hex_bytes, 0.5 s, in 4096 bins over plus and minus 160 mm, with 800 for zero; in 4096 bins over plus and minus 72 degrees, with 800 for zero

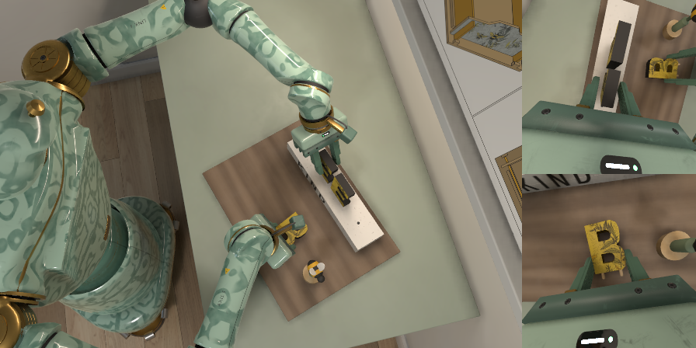R 22 1066 222, 31 92 25, 63 0 -78, 53. L 125 990 373, 23 89 -40, -86 0 -51, 34. Base. Camera 1090, -2 94 33, 100 2 0

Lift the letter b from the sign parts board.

86380273080580C8029BE82C7FC724800800800A6B800800800
